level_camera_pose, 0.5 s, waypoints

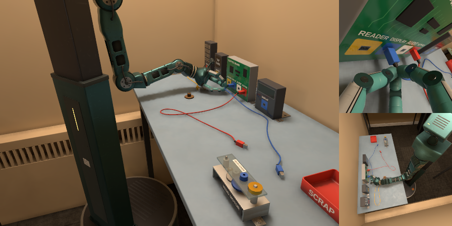R 231 422 1107, 78 30 -55, -48 -27 -83, 0, tips 0 -4 153, 8 5 152, -8 5 155. Base. Camera 461, -3 44 90, 100 6 0
R558605527578530445452473417000t500500500i500500500m500500500 B500500500

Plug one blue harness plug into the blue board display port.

R562605528579530447453474416000t500509494i487492493m516491489 B501500500
